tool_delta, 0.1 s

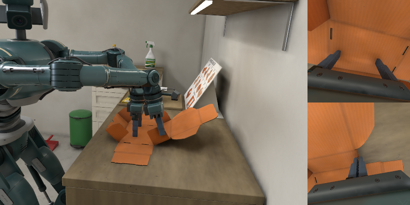R 52 385 941, 28 96 -2, -6 0 -100, 3. L -47 435 1077, 1 100 0, -10 0 -100, 106. Base. Camera 449, 2 28 96, 100 -5 0

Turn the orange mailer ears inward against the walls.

R465497490500505498497 L500497513501500498501 B500500500
